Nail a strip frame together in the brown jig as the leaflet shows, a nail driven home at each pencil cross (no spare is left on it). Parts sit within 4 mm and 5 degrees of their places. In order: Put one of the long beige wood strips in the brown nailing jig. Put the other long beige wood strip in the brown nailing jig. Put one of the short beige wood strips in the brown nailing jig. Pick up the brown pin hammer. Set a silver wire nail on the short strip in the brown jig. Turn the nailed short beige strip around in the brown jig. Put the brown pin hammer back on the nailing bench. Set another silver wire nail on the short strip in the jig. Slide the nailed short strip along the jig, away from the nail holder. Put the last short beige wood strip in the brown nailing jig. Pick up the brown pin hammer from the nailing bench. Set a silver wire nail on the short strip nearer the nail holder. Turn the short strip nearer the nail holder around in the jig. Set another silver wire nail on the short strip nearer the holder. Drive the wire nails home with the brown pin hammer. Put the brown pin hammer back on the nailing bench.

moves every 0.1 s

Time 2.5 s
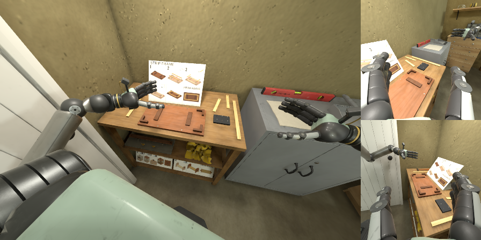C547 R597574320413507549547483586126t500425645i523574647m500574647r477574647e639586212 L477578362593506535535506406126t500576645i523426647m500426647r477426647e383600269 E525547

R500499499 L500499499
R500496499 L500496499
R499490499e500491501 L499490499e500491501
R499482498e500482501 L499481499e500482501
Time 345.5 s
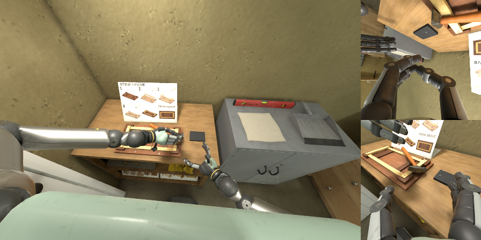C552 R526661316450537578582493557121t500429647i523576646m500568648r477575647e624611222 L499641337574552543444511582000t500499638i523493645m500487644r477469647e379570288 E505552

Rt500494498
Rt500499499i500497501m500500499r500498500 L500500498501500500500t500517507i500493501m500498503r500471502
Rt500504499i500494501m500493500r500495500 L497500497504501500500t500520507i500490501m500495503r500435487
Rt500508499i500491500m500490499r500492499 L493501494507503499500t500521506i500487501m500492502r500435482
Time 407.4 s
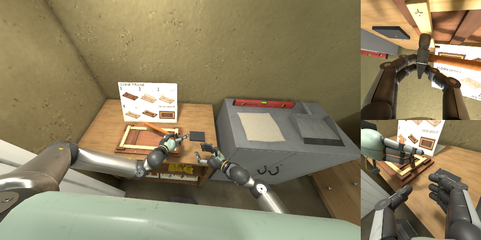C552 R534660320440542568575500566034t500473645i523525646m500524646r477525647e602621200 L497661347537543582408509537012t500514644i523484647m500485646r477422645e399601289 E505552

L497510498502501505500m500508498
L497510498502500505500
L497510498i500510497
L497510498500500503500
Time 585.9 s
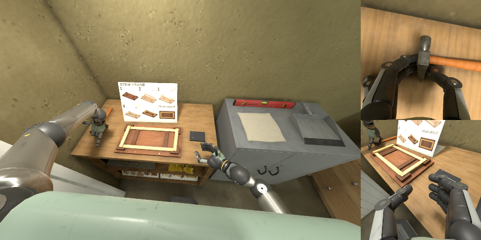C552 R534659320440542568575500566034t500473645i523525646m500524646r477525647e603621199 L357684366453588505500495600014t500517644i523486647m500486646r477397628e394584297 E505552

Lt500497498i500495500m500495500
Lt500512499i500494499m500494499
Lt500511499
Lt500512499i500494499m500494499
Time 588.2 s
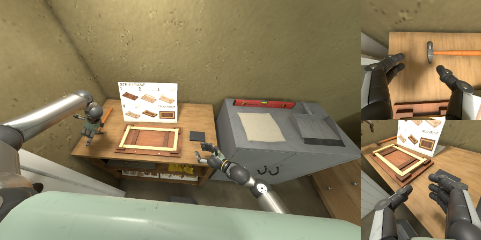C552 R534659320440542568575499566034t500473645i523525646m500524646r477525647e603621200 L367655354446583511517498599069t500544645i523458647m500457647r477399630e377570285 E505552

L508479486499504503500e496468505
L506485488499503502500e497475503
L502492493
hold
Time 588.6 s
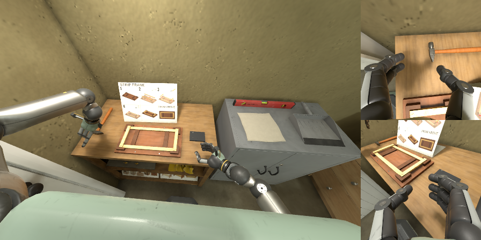C552 R534659320440542568575499566034t500473645i523525646m500524646r477525647e602621200 L369649350444582513521499598069t500544645i523457647m500457647r477399630e375560285 E505552

hold
hold
hold
hold
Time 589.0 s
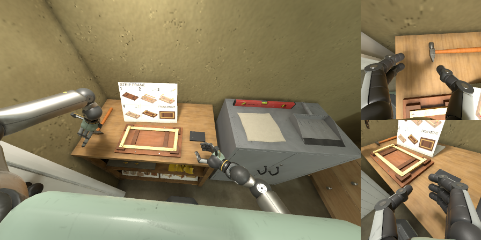C552 R534659320440542568575500566034t500473645i523525646m500524646r477525647e603621199 L369650350444582512521500598069t500544645i523457647m500457647r477399630e375560285 E505552

hold
hold
hold
hold
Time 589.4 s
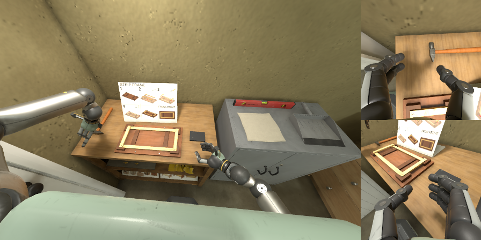C552 R534659320440542568575500566034t500473645i523525646m500524646r477525647e603621200 L369649350444582512521500598069t500544645i523457647m500457647r477399630e375560285 E505552

L501499499
hold
hold
hold
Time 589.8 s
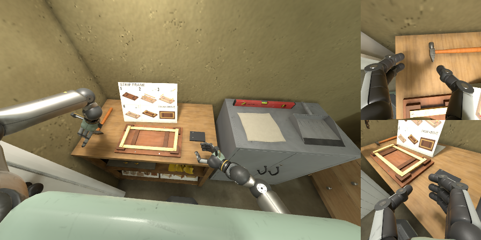C552 R534659320440542568575500566034t500473645i523525646m500524646r477525647e603621200 L369650350444582512521500598069t500544645i523457647m500457647r477399630e375560285 E505552

done
